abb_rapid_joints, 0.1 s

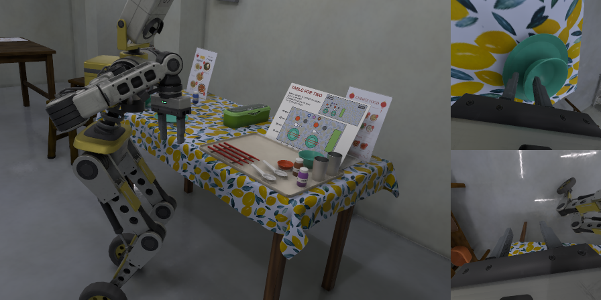R joints 119 99 -91 130 -80 112 -26, 270 -400 247, 8 -5 -100, -84 53 -9, 56. L joints 82 127 -111 72 -92 81 -134, -67 693 51, -36 -7 -93, -92 -16 36, 30. Torso joints 338. Base. Camera 467 -1417 646, -4 92 -38, 99 8 9
T_ROB_R: MoveAbsJ [119.3,99.0,-90.7,129.6,-79.9,112.0,-26.2], vmax, fine, tool0;
T_ROB_R: g_MoveTo 56.3;
T_ROB_L: MoveAbsJ [82.5,127.1,-111.1,72.3,-92.4,80.9,-133.8], vmax, fine, tool0;
T_ROB_L: g_MoveTo 30.3;
Set_torso [338.5];
Set_base [0.0,0.0,0.0];

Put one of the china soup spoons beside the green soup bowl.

T_ROB_R: MoveAbsJ [119.3,99.1,-90.7,129.5,-79.9,111.9,-26.3], vmax, fine, tool0;
T_ROB_L: MoveAbsJ [81.6,128.0,-108.8,73.4,-91.8,81.7,-134.1], vmax, fine, tool0;
